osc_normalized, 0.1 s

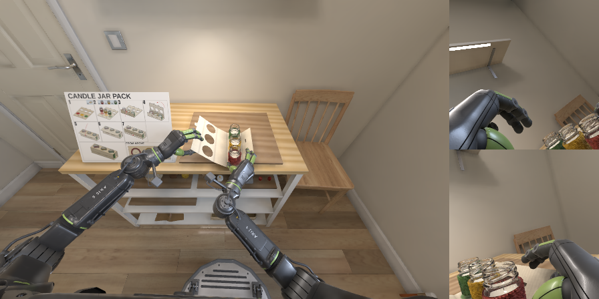R 523 -41 50, 92 11 -39, 31 -80 51, 86, tips 17 -3 125, 24 98 126, 7 98 125, -10 40 66, -22 39 59. L 523 128 130, 55 -65 -53, -33 41 -85, 45, tips 15 -13 124, 23 -73 125, 6 -73 125, -10 -40 66, -21 -39 60. Base. Head 2 46. Camera 100 5 534, 70 2 -71, 4 -100 0

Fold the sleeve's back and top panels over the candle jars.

[0.000, 0.000, 0.000, 0.000, 0.000, 0.000, -0.99, 0.000, 0.000, 0.000, 0.000, 0.000, 0.000, 0.000, 0.000, 0.000, 0.000, 0.000, 0.000, 0.000, 0.000, 0.000, -0.003, -0.072, 0.063, -0.014, -0.012, -0.054, 0.16, 0.000, -0.040, 0.000, -0.006, 0.020, 0.000, 0.000, 0.020, 0.000, 0.000, 0.000, -0.007, -0.001, 0.000, -0.008, 0.000, 0.000, 0.000, 0.000, 0.000]
